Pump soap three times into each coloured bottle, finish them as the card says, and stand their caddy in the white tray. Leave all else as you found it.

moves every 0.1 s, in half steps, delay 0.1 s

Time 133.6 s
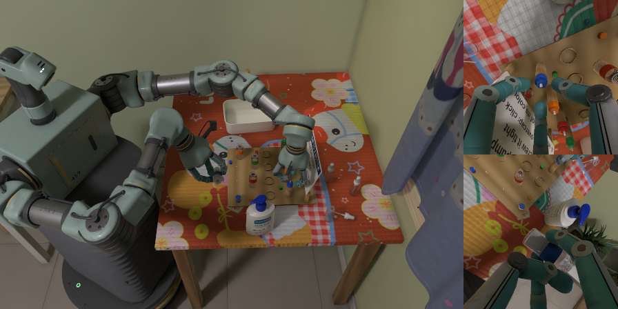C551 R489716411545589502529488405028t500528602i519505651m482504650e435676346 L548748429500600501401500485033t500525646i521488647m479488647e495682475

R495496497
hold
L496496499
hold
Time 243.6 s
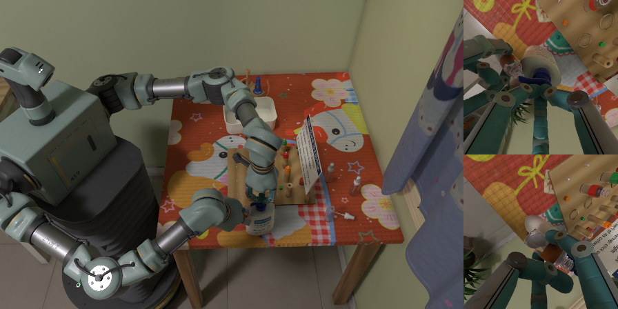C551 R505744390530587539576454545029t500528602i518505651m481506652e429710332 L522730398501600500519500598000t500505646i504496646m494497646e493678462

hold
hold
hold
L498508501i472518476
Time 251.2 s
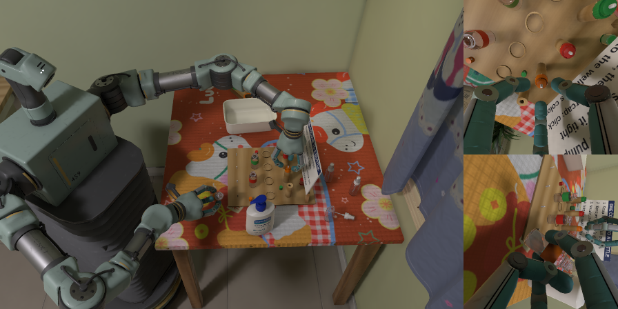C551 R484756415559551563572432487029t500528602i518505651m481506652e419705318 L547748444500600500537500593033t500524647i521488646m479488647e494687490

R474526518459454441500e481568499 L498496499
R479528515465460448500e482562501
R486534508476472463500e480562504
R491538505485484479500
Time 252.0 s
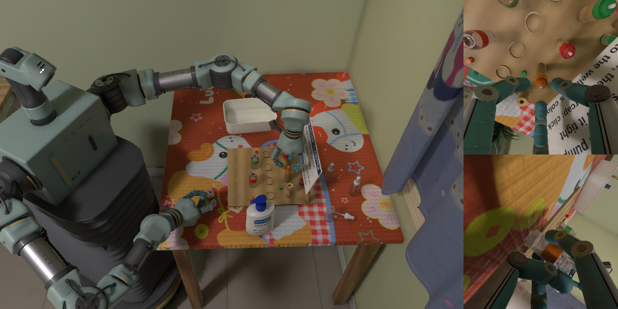C551 R479768420557546569534411531029t500528602i518505650m481506652e413725318 L548748444500600500537500593033t500524647i521488646m479488647e494687490

hold
R498506499
hold
hold
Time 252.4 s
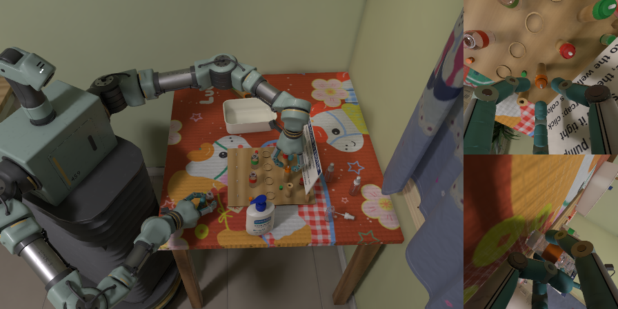C551 R479770419557545569534411531029t500528602i519505651m481508652e412728319 L547748444500600500537500593033t500524647i521488646m479488647e494687490

hold
hold
hold
L498516499
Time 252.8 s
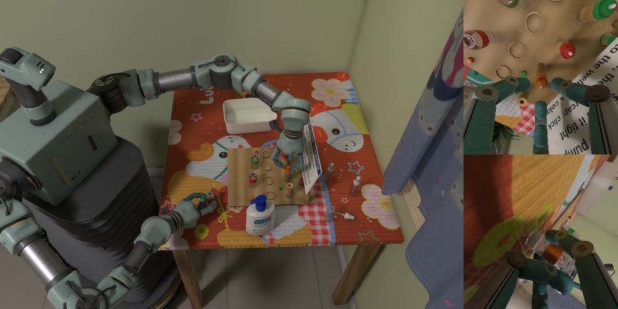C551 R479770419557545569534411530029t500528602i519505651m481508652e412728319 L547748444500600500537500593033t500524647i521488646m479488647e494687490

L498532501499498498500
L498542501
L496538501
L498524499500500500500
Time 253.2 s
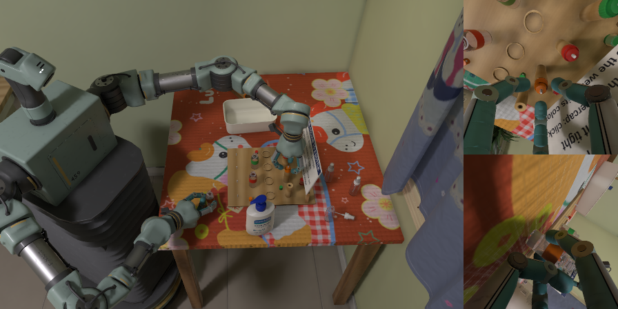C551 R479770419557545569534411530029t500528602i519505651m481509652e412728319 L548754444500600500536500593033t500524647i521488646m479488647e494691490

hold
L498500499
hold
hold
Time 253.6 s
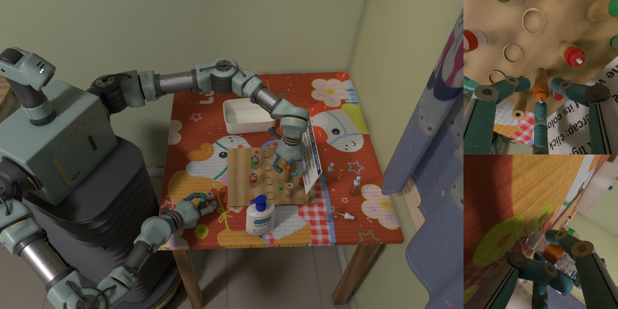C551 R479770419557545569534411530029t500528602i519505651m481509652e412728319 L548756444500600500536500593033t500524647i521488646m479488647e494692490

hold
Lt500494500i496502500m505503500
hold
Li496502500m505503500
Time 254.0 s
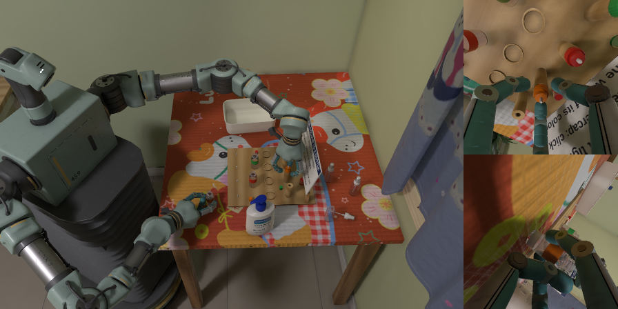C551 R479770419557545569534411530029t500528602i519505651m481509652e412728319 L548756444500600500536500593029t500522647i520489647m480489647e494692490

Lt500494500i496503500m505503500
Lt500495500i496503500m505503500
Lt500495500i496503500m505503500
Lt500500499i496502500m501501499
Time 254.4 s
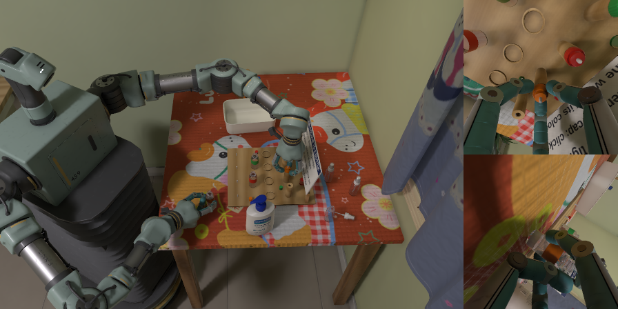C551 R479770419557545569534411530029t500528602i519505651m481509652e412728319 L548756444500600500536500593018t500516647i516491647m485491647e494692490

Lt500497499i498501499m504502498
Lt500493497i494503497m508505496
Lt500490496i491505495m512507494
Lt500493497i492504496m510506495
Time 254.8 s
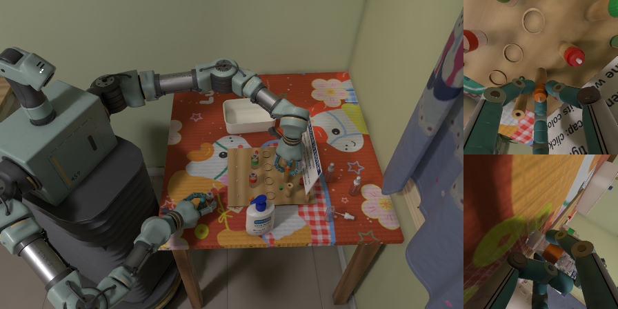C551 R479770419557545569534411530029t500528602i519505651m481509652e412728319 L548756444500600500536500593016t500515647i515492647m486492647e494692490

hold
hold
hold
hold
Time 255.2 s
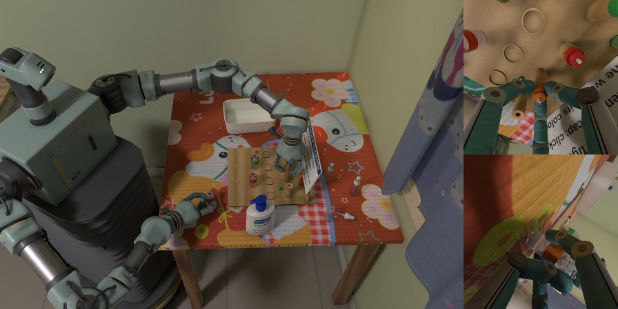C551 R479770419557545569534411530029t500528602i519505651m481509652e412728319 L548756444500600500536500593015t500515647i514492647m486492647e494692490

hold
L498486499
L498466499
L498444499
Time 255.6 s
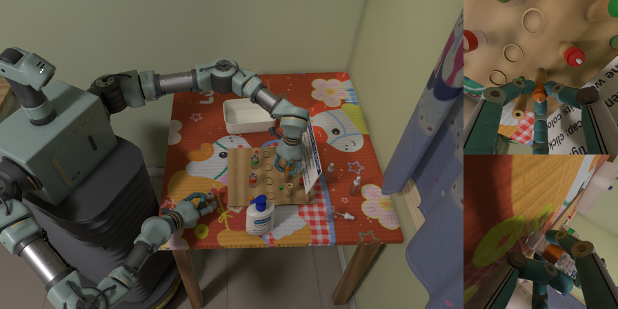C551 R479770419557545569534411530029t500528602i519505651m481509652e412728319 L548756444500600500536500593015t500515647i514492647m486492647e494692490

L496428501
L489422499500498500500
L475424495500494500500
L447436485500488500500
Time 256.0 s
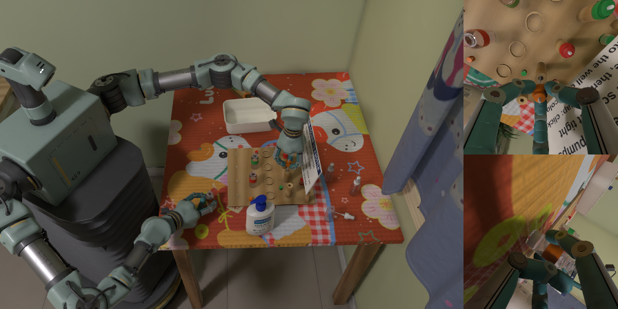C551 R479770419557545569534411530029t500528602i519505651m481509652e412728319 L547746444500600500536500593015t500514647i514492647m486492647e494686490

L410452471500484500500
L379468459500480500500
L358482453500480500500
L354488452500478500500t500493497i490504495m510506495
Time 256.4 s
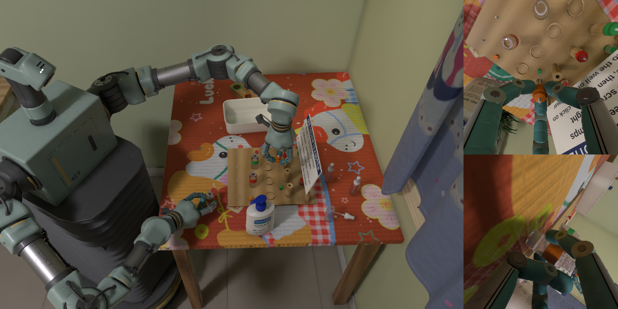C551 R479770419557545569534411530029t500528602i519505651m481509652e412728319 L532737439501600500527500596015t500514647i514492647m486492647e491681498

L349492452501476502500t500492496i489505494m511507494
L349494452501476502500t500491496i488506494m512507494
L347496450501478502500m512507493
L351500451499480502500
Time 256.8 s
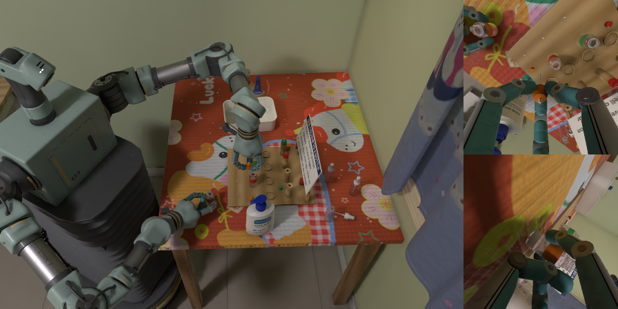C551 R479770419557545569534411530029t500528602i519505651m481509652e412728319 L507735431501600500514500599015t500514647i514492646m486492647e491683498

L360504453499480502500m513507493
L384512462499480502500
L417522473501484502500
L452522485501488502500
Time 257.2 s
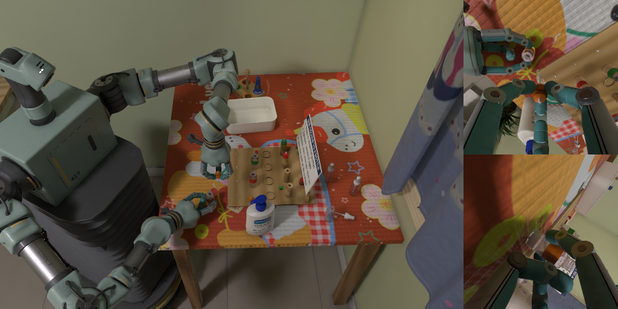C551 R479770419557545569534411530029t500528602i519505651m481509652e412728319 L487736424501600500503500600015t500514647i514492646m486492647e493685493

Lt500494497i492503496m509505496
L491504497
hold
hold
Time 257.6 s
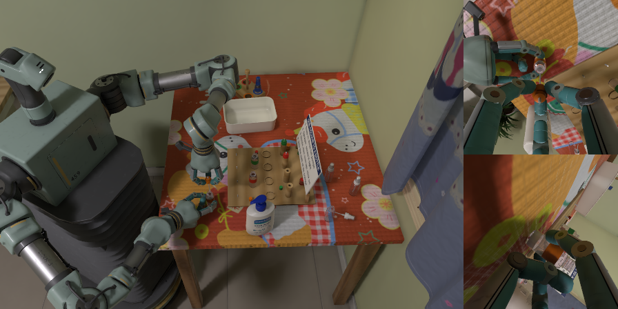C551 R479770419557545569534411530029t500528602i519505651m481509652e412728319 L481739422500600500498500600015t500514647i514492646m486492647e494688490

L498498501
hold
hold
hold
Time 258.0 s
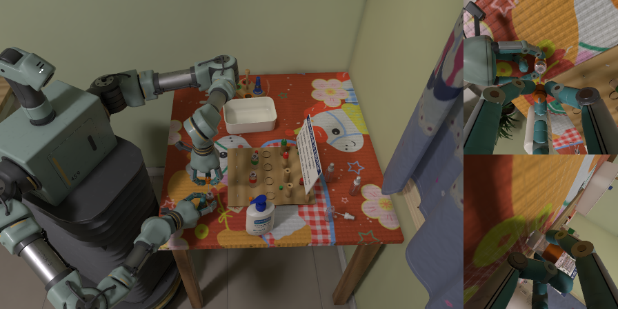C551 R479770419557545569534411530029t500528602i519505651m481509652e412728319 L481739422500600500498500600015t500514646i514492646m486492647e494688490

L500500500
hold
hold
L498498501499500498500
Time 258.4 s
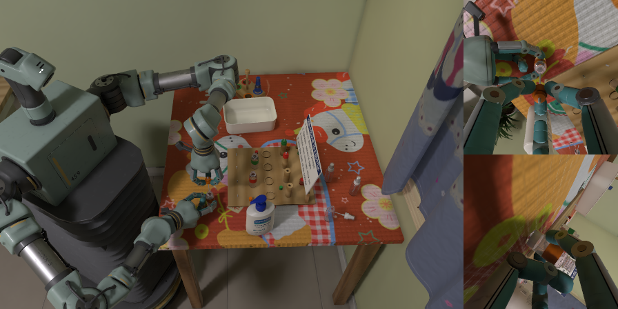C551 R479770419557545569534411530029t500528602i519505651m481509652e412728319 L482740422500600500498500600015t500514646i514492646m486492647e494688490

hold
hold
L494506502500492500500
L493518504500486500500
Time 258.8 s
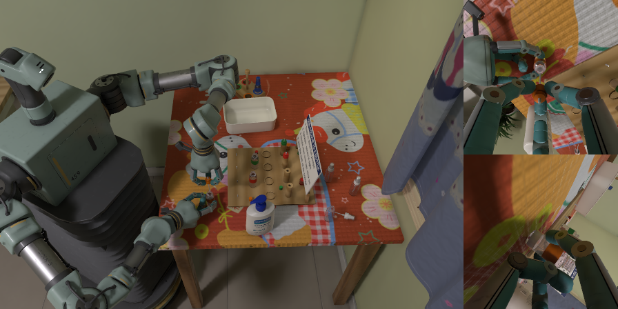C551 R479770419557545569534411530029t500528602i519505651m481509652e412728319 L481740422501600500498500600015t500514646i514492646m486492647e494688490

L493538504500486500500
L496556501
L496562501
L498560501
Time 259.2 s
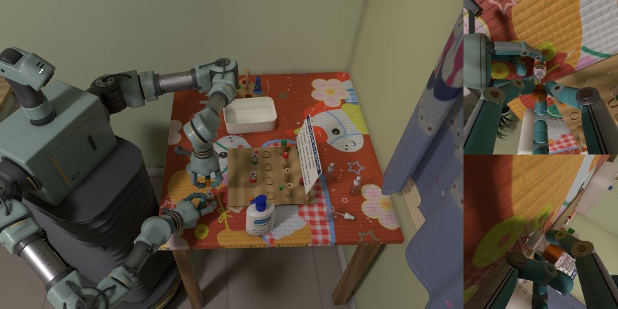C551 R479770419557545569534411530029t500528602i519505651m481509652e412728319 L481745422500600500491500600015t500514646i514492646m486492647e494692491

L498546501
L498534501
L498524501
L498518501
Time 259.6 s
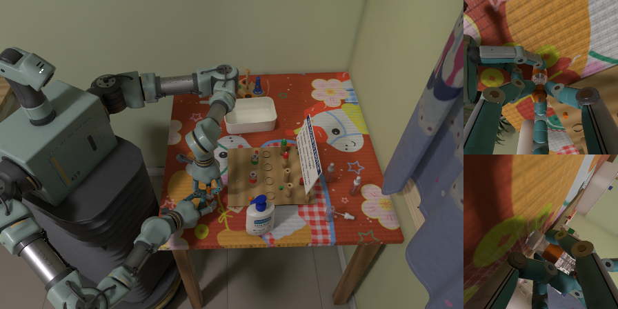C551 R479770419557545569534411530029t500528602i519505651m481509652e412728319 L481755422500600500491500600015t500514646i514492646m486492647e494699491

L498512501
hold
hold
Li491505496m511506495
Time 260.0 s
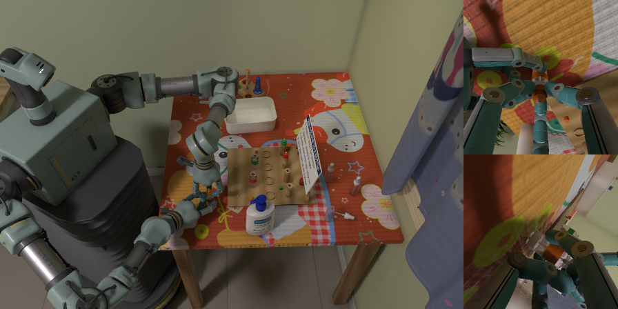C551 R479770419557545569534411530029t500528602i519506651m481508652e412728319 L481757422501600500491500600015t500514646i514492646m486492647e494700491

Li490506495m512506494
Lt500493497i489506494m513507493
Lt500492497i488506494
L498498499500516500500
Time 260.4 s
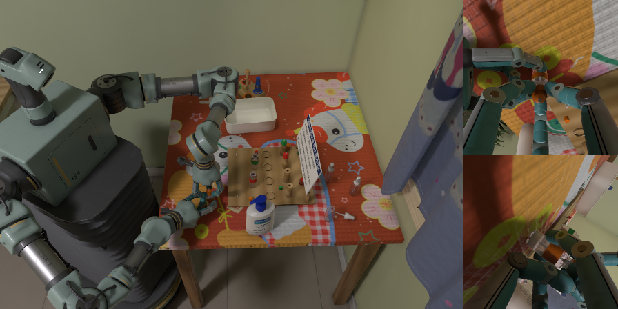C551 R479770419557545569534411530029t500528602i519506651m481508652e412728319 L481757422501600500491500600015t500514646i514492646m486492647e494700491

L498498499500550500500
L498500501500584500500
L498500501500604500500
L498500501500610500500
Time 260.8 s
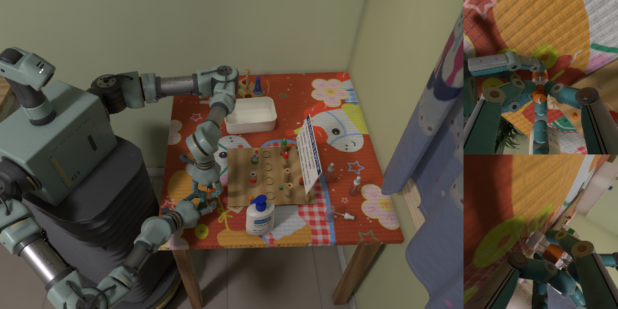C551 R479770420557545569534411530029t500528602i519506651m481508652e412728319 L481757422501600500522500598015t500514647i514492646m486492647e494697491

L498498501500612500500
L500498500500612500500
L500500500500612500500
L499500498500612500500
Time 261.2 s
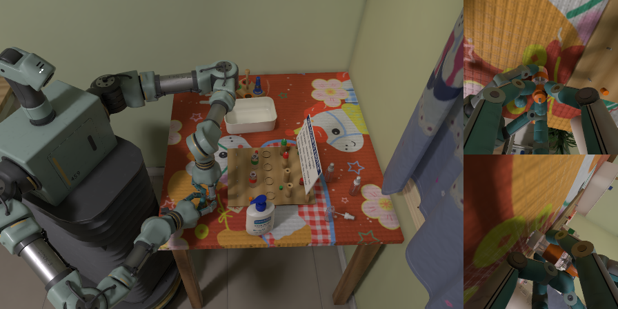C551 R479770420557545569534411530029t500528602i519506651m481508652e412728319 L481757422500600499571500570015t500514647i514492646m486492647e494694491

L498500499502612499500
L498498499502612499500
L498500499500612500500
L498500501500612500500
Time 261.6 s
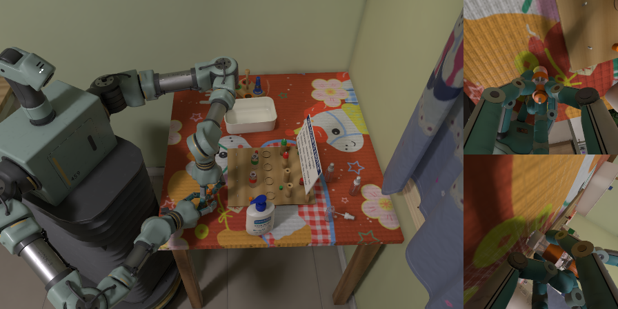C551 R479770420557545569534411530029t500528602i519506651m481508652e412728319 L481757422500600500599500512015t500514647i514492646m486492647e494690490

L498500501500612500500i489507494m514505493
L498500499499614498500
L498498499499614498500
L498500499500614500500
